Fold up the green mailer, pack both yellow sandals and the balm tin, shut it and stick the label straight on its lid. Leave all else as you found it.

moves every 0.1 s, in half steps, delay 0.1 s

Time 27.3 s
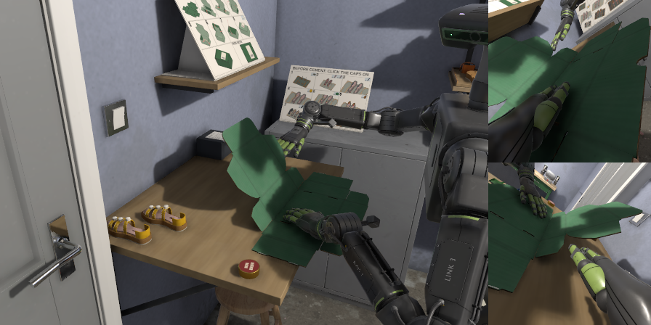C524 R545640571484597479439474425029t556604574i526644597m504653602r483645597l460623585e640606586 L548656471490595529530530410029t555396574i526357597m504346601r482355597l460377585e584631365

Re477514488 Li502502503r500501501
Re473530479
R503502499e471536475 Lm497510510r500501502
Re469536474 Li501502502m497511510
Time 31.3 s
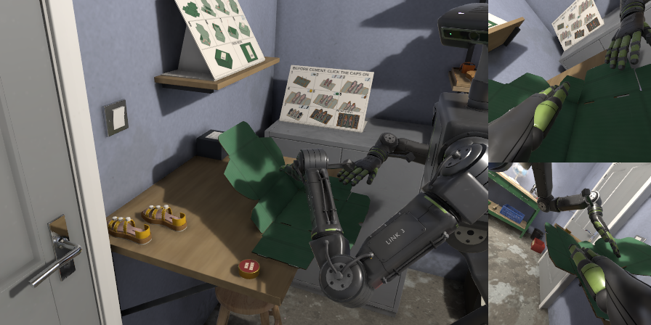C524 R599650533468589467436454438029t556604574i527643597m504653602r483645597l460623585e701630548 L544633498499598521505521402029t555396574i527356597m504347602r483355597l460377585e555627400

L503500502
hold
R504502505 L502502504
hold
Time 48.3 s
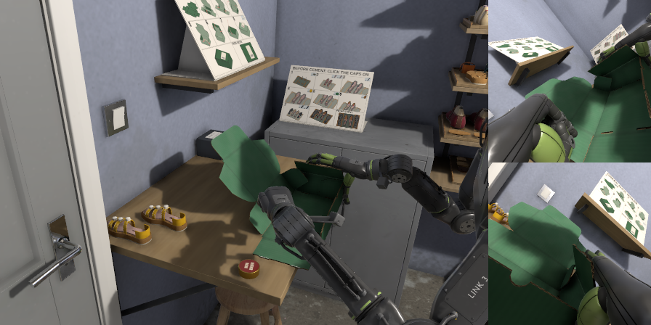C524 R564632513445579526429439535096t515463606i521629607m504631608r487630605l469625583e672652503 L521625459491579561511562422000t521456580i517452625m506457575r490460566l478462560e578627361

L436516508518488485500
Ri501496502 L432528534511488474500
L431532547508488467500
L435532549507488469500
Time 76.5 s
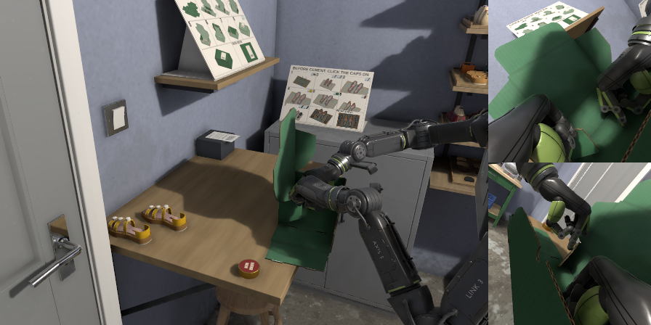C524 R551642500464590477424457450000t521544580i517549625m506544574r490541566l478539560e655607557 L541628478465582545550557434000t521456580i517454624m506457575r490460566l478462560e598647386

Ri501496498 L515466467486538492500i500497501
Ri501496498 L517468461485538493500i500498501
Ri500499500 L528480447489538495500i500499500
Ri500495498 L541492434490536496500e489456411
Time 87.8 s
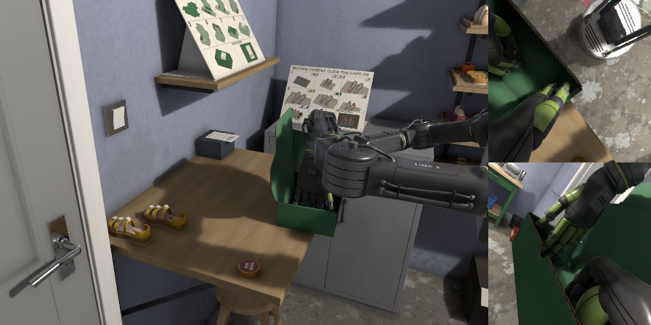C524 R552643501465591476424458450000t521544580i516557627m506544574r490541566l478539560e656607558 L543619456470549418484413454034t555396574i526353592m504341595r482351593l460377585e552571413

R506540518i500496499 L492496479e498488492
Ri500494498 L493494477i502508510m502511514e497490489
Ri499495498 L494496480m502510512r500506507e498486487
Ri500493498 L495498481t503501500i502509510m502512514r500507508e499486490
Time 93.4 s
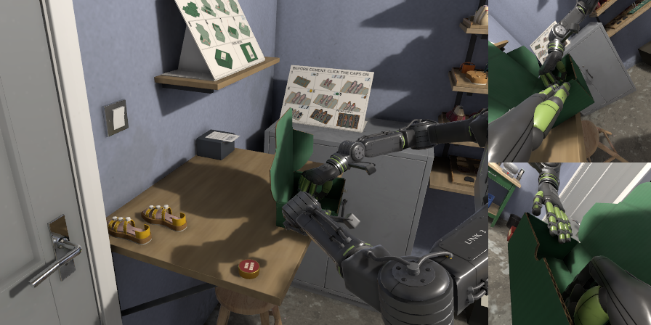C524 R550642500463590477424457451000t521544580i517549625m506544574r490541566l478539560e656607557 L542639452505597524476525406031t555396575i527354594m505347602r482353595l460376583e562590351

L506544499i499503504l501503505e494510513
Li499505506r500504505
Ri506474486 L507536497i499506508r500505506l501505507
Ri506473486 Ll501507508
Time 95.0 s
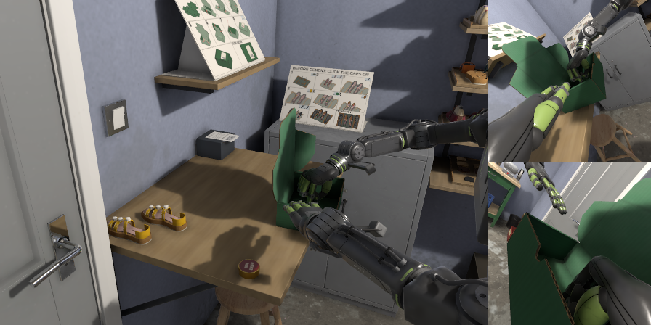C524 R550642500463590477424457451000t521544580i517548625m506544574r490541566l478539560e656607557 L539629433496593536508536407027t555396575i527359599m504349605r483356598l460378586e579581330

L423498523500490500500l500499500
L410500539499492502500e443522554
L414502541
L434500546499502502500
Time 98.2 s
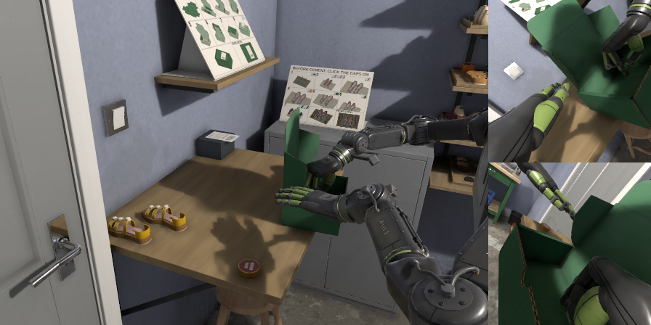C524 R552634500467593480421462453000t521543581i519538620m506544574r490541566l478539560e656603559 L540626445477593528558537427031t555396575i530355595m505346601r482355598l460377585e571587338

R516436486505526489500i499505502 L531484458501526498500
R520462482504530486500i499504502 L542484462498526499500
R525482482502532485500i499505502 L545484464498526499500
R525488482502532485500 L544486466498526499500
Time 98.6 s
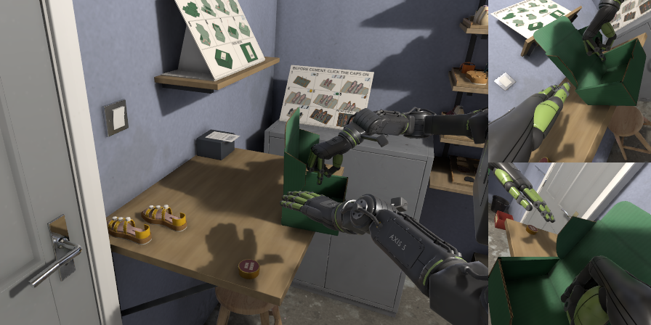C524 R555620497472595489410470468000t521543580i518543623m506544574r490541566l478539560e650598559 L543622434483593532542537417030t555396575i527356597m505347602r482355598l460377585e583578326

R524488484502534485500i500502501 L537488474498522499500
R523488481503534483500i500501500e435480472 L522494490
R522490483503532483500
R524490484505532484500
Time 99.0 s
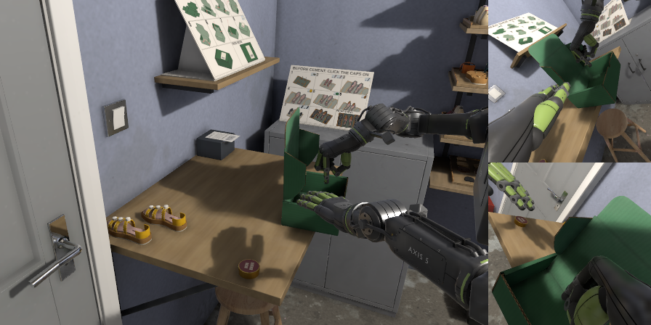C524 R560617493481598496402481491000t521544580i518547624m506544574r490541566l478539560e642595556 L550619428488593534530536412030t555396575i527356597m505347602r482355598l460377585e591574321

R520492486503526488500i499500500
R513494494501514494500i500501500
hold
Ri500499500
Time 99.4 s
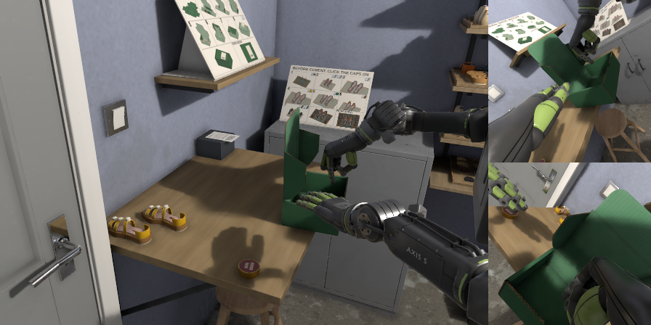C524 R564615490489599501401489509000t521544580i517547624m506544574r490541566l478539560e634592552 L550620428489593534530536412030t555396575i527356597m505347602r482355598l460377585e591574322

Ri500498500
Rt500500501i500502501
Rt499500513i499516504m500501509
Rt497485535i500535504m499507529
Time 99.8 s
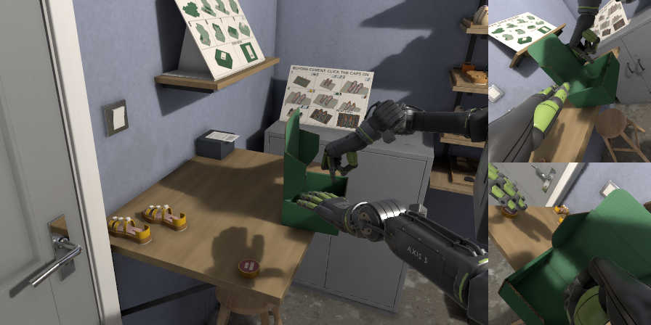C524 R564615490490599501401490509000t521544581i517547624m506544574r490541566l478539560e634592552 L550620428489593534530536412030t555396575i527356597m505347602r482355598l460377585e591574322

Rt495458543i502550501m499534547l501500500
Rt495447530i504542497m500554541
Rt497456510i504525497m501550522
Rt499479498i503514496
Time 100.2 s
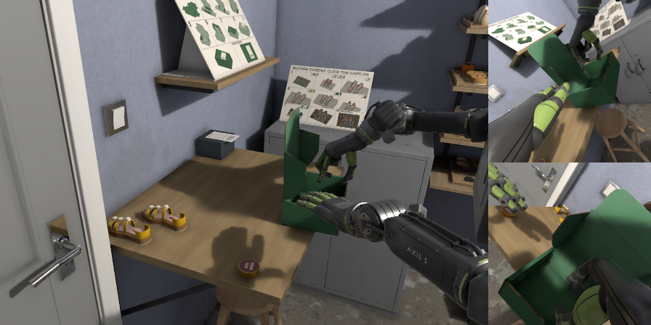C524 R564615490490599501401490509056t516510625i519592628m505571621r490541566l478539560e634592552 L550620428489593534530536412030t555396575i527356597m505347602r482355598l460377585e591574322

Rt500492498i504507498m501516500
hold
hold
hold
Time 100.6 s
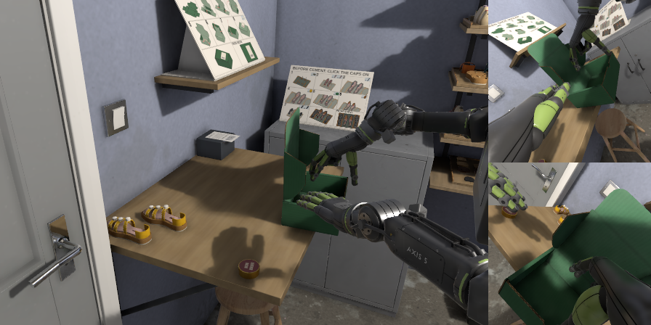C524 R564615490490599501401490509096t515488623i523606624m506605626r490541566l478539560e634592552 L550620428489593534530536412030t555396575i527356597m505347602r482355598l460377585e591574322

R510528495500506500500t500510501i500490501m500489499
R515558488500512500500t500511501i500488501m500488499
R511574486500512500500t500514501i500487501
R501572491500510500500t500505500i500496500m500495500
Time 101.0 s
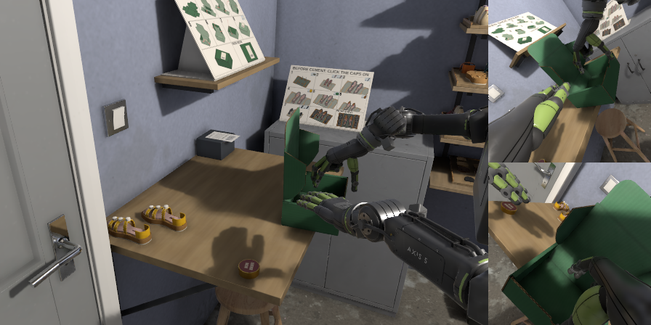C524 R565621489490599501401490513087t515496624i524597626m506598625r490541566l478539560e634596551 L550620428489593534530536412030t555396575i527356597m505347602r482355598l460377585e591574322

R482546503500506500500m500498500
R464516513t500508500i500496500m500494500r500500499l501500499
R456502518t499502500i500498500m500497500r500499500l501500500
R455500517t500508500i500498500m500497500r500500499l500500499
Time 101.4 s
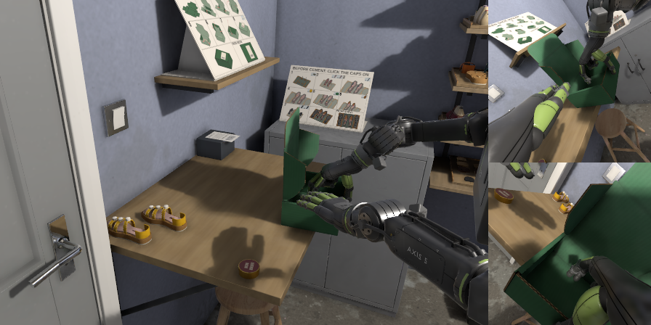C524 R561631489490600502402490518076t516501624i524592626m506593625r490541566l479539560e634601548 L550620428489593534530536412030t555396575i527356597m505347602r482355598l460377585e591574322

R455500517t500498500m500500501r500500501l500500501e470490479
R456500518e470490479
R457500516e470490479
R457500516
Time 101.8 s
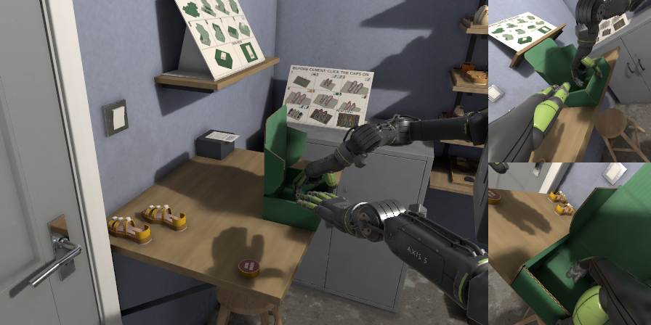C524 R550631493491600502402490518071t515504624i524590626m506590626r490540566l479539560e631600546 L550620428489593534530536412030t555396575i527356597m505347602r482355598l460377585e591574322

R456500518l500500499
R462496516m500500499
R490468508
R521438504501496503500
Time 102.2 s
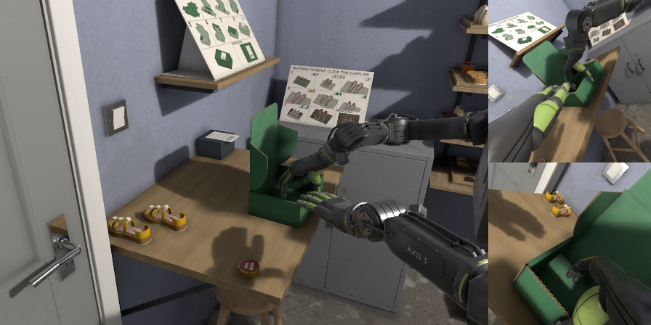C524 R540631496491600502402491518072t515503624i524590626m506590626r490540566l479539560e627598544 L550620428489593534530536412030t555396575i527356597m505347602r482355598l460377585e591574322

R532420505501490503500
R528424512500488500500
R515452509
R507484504e486486492
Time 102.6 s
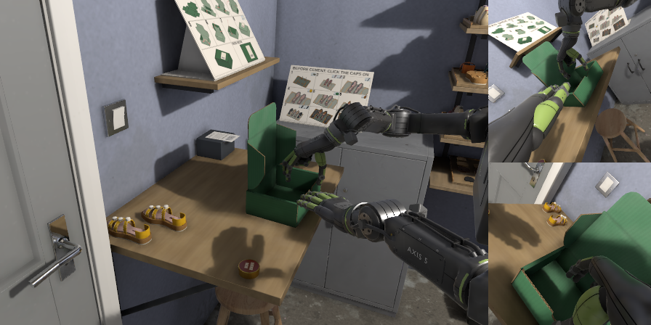C524 R545616497489599502401489512072t515503624i524590626m506590625r490540566l478539559e629592548 L550620428489593534530536412030t555396575i527356597m505347602r482355598l460377585e591574322

Re484494488
hold
Lt501500500l500499499
Lt511507504i500505506m500502503r500501501
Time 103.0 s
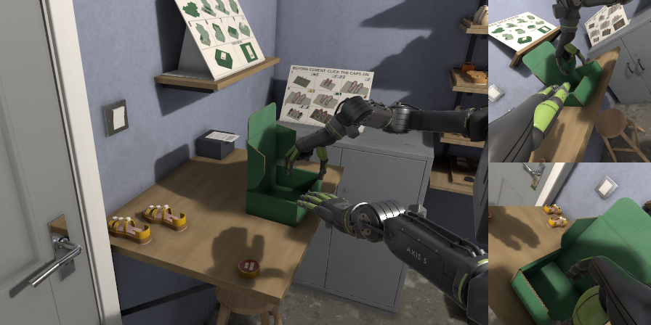C524 R545614498490599502401490511072t515503624i524590626m506590625r490540566l478539559e629590548 L550620428489593534530536412030t555396575i527356597m505347602r482355598l460377585e591574322

Lt523532520i499515515m501513512r501525518l501507506
Lt514562538i498524520m501529519r504570520l506543520
Lt481586546i497531521m502535519r507598487l515577503
Lt442588532m501533512r506578453l517573473
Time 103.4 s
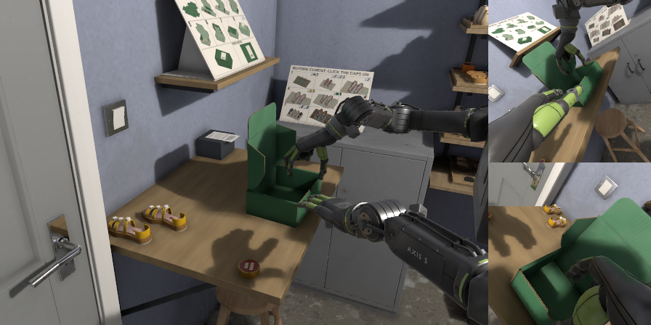C524 R545614498490599502401490512072t515503624i524590626m506590625r490540566l478539559e629590548 L550620428489593534530536412043t576423592i526370610m505360614r484382616l462388594e591574322

Lt445561513i499514507m501521505r504537450l508545460
Lt468530500i500506502l505512470
Lt488512497i500503501m500503500r500500492l504501490
Lt494504499r500500497l502500495
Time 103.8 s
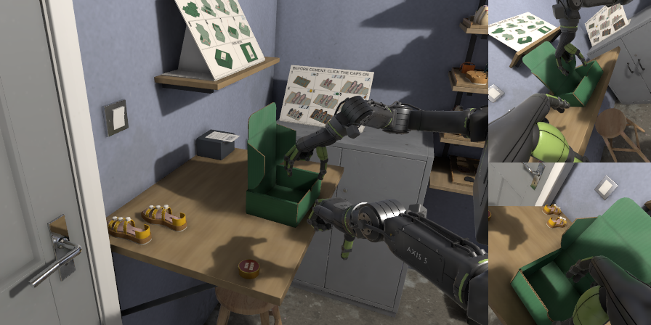C524 R545614498490599502401490512072t515503624i524590626m506590625r490540566l478539559e629590548 L550620428489593534530536412096t521508624i524393624m507393625r490460569l478462565e591574322

Ll502499497
Ll501500498
Ll500500499
hold
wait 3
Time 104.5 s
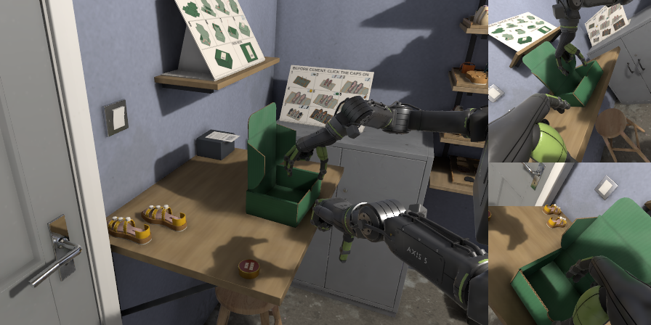C524 R545614498490599502401490512072t515503624i524590626m506590625r490540566l478539559e629590548 L550620428489593534530536412096t515512623i524394624m506393625r490460566l478461560e591574322

hold
R542500519500490504500 L474504508489492503500t500485501i500516501m500512500
R580498538498480508500 L442510511480484506500
R596498550496478510500 L430510515475482506500m500512500
R596498547496478510500 L430510515474480508500
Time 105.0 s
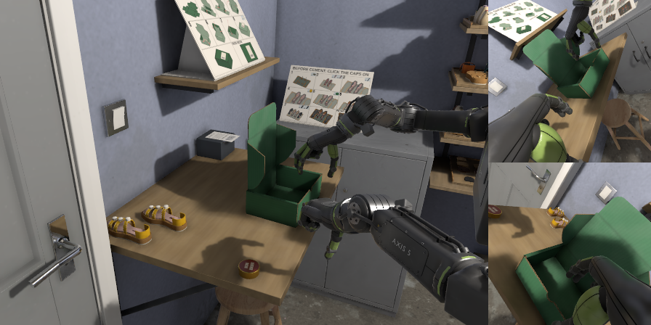C524 R555614502486599500401486502072t515503624i524590626m506590625r490540566l478539559e638591554 L541621428484596524536528411077t515499624i524409625m506404625r490460566l479461560e586576325

R595498544496476510500e601496541 L429510513474480508500t500498500m500501500
R593496543496476510500 L428512510474480508500t499500500m500503500e441514553
R595496544496478510500 L428512510474482508500t500500501
R595498544498478508500 L428512510474482508500t500501500
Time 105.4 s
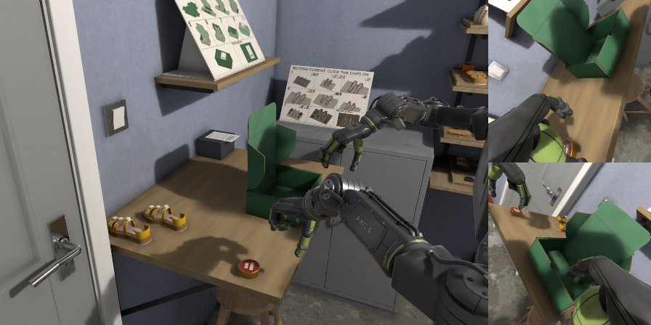C524 R574613512479598495403478486072t515503624i524590626m506590625r490540566l478539559e664591565 L524624430478598502548513413072t515496624i524410625m506408625r490460566l479461560e573580335

R594498546498478508500 L428512510475480506500
R594498546496476510500 L433512510477482507500
R594498546496476510500 L461508506485490505500
R597498545496476507500 L489502503
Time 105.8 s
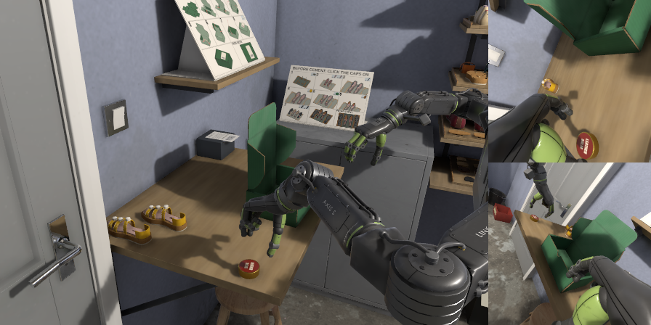C524 R594612521474596490409472470072t515503624i524590626m506590625r490540566l478539559e696583566 L509626431476595483559500419072t515497624i524410625m506410625r490460566l479461560e563582348

R595498544496478507500 L503498499
R589500543498480508500
R558500531499486506500
R524500515498492503500
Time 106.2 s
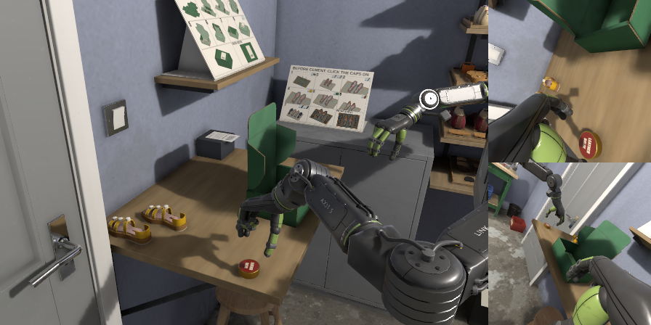C524 R612612529470594486416467458072t515503624i524590626m506590625r490540566l478539559e721567556 L508626430475595482559500419072t515497624i524410625m506410625r490460566l479461560e562582349

hold
R505504503
hold
hold
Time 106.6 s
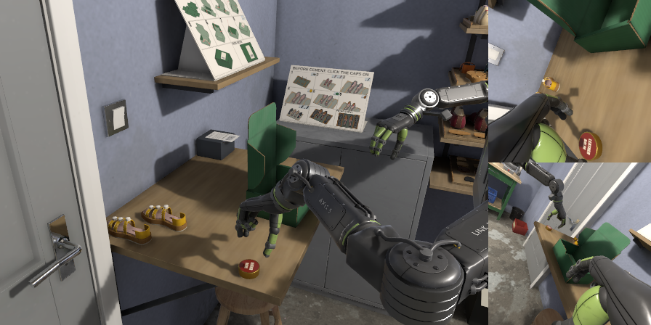C524 R612612530470594484417466456072t515503624i524590626m506590625r490540566l478539559e723566554 L508626431475595482559500419072t515497624i524410625m506410625r490460566l479461560e562582349

hold
hold
L504498500
hold
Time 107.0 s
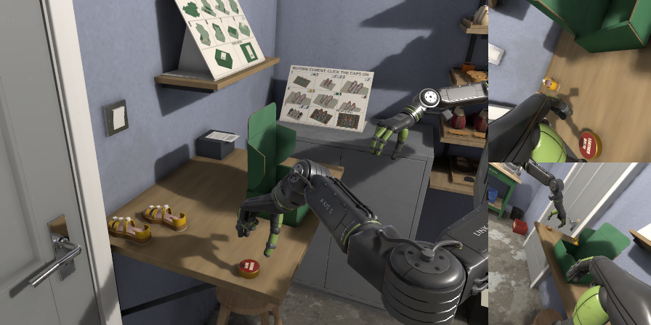C524 R613612530470594484417466456072t515503624i524590626m506590625r490540566l478539559e723566554 L508626430475595482559500419072t515497624i524410625m506410625r490460566l479461560e562582349

hold
hold
L495526490
L485554482
L484558483
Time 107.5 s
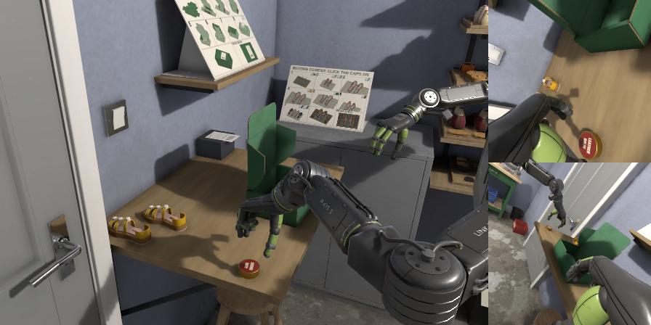C524 R613612530470594484417466456072t515503624i524590626m506590625r490540566l478539559e723566554 L507628430475595482559500419072t515497624i524410625m506410625r490460566l479461560e562583348

L490544489
L494538494
L496534495
L501520498
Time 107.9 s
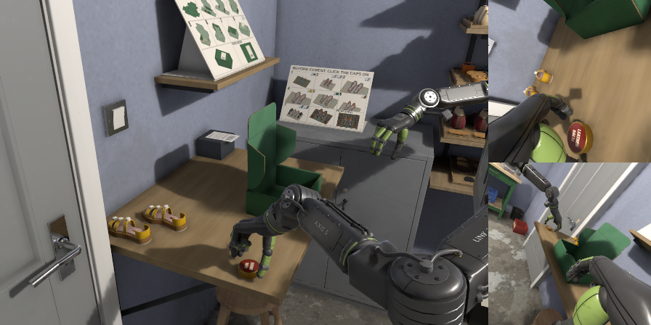C524 R613612530470594484417466456072t515503624i524590626m506590625r490540566l478539559e723566554 L504639426475595482559500419072t515497624i524410625m506410625r490460566l479461560e564586348

hold
L503506499i501499500
hold
Lt500494500i501507501m500506500
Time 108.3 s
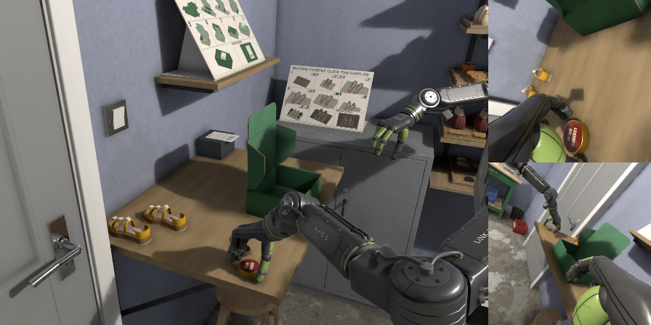C524 R613612530470594484417466456072t515503624i524590626m506590625r490540566l478539559e723566554 L503641426474595483559501419072t515497624i523410625m506410625r490460566l479461560e564587347

Lt500487500i500513500m500512500
Li500513500m500512500
Lt500488500i500512500m500512500
Lt500491500i500511500m500505500
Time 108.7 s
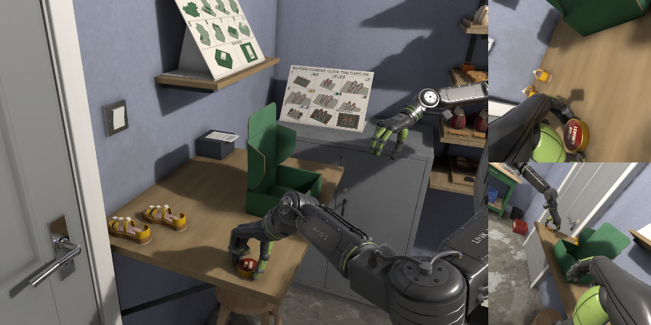C524 R613612530470594484417466456072t515503624i524590626m506590625r490540566l478539559e723566554 L503641427474595483559501419052t515486624i523418625m506421625r490460566l479461560e564587348

Lt500498500i500505500m500505500
Lt500503500i500505500m500500499
Lt500499500i500501500m500502500
Lt501491499i500504500m500503499r500500498l501499498
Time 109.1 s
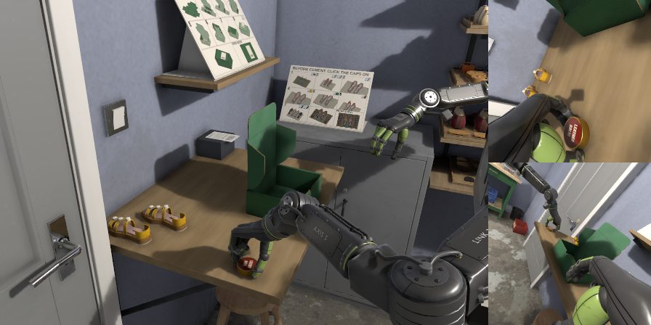C524 R613612530470594484417466456072t515503624i524590626m506590625r490540566l478539559e723566554 L503640427474595483559502419047t515484624i523420625m506425625r490460566l479461560e564587348

Lt501485498i500507500m500507499r500500497l501500497
L507504497i500508499m500507498
L511488502t500488498i500510499m500509498r500500497l501500497
L516468505i500511499r500500497
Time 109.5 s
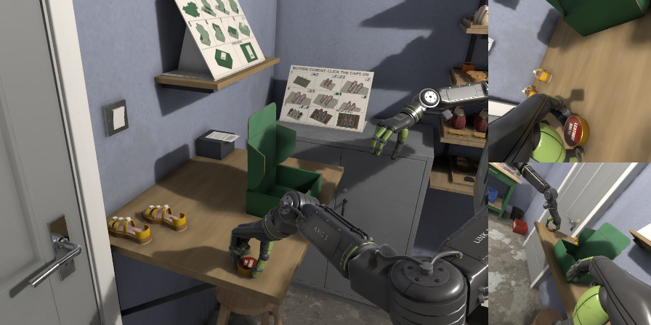C524 R613612530470594484417466456072t515503624i524590626m506590625r490540566l478539559e723566554 L503640426475595483559501419042t516480624i523421625m506425625r490460563l479461557e564587347

L517450510t500487498l501500497
L517448510i499508499r500500497l500500498
L516448512l500500498e492484509
Re482520515 L514454511e493482507
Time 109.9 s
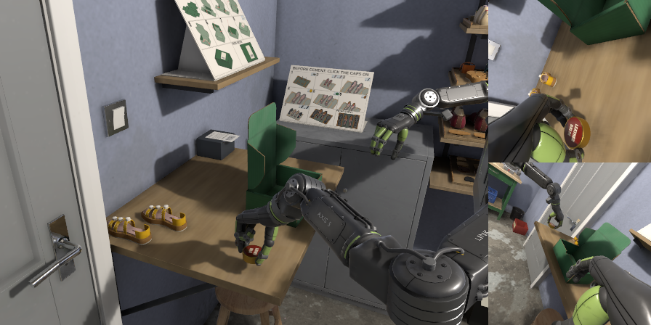C524 R613612530470594484417466456072t515503624i524590626m506590625r490540566l478539559e723566554 L506631428475595482559500419041t515481625i524423626m506427625r490460560l479461554e563585348

L512472507t501485497i499507499r500499497l500499498
hold
L504498500
hold
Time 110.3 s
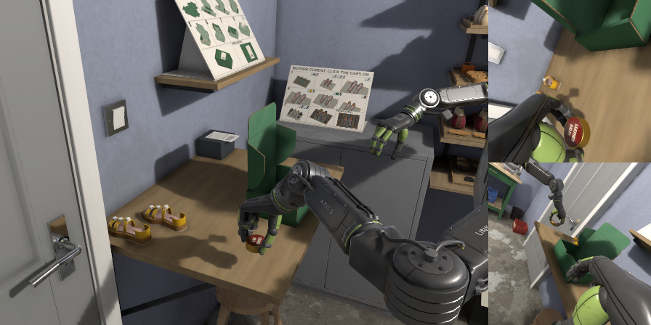C524 R613612530470594484417466456072t515503624i524590626m506590625r490540566l478539559e723567554 L507626429475595482559500419041t515481624i524423625m506427625r490459557l479460552e563582348

Lr500499499l500499499
hold
L503500502
Lr499498499l500499499
L503500502
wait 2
L514484542
L527468582
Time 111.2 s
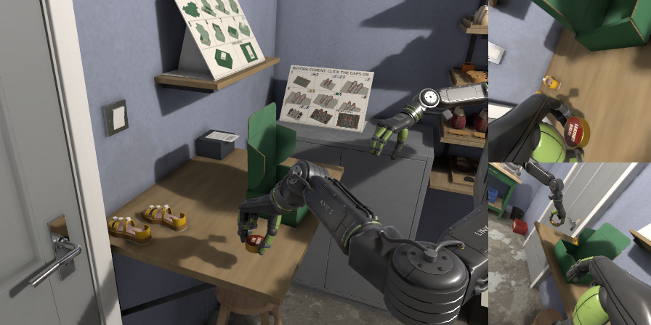C524 R613612530470594484417466456072t515503624i524590626m506590625r490540566l478539559e723567554 L507626429475595482559500419041t515481624i524423625m506427625r489457555l478458550e563582348

L532460602500502500500
L533462600
L543472594499504502500
L554482587e478494571
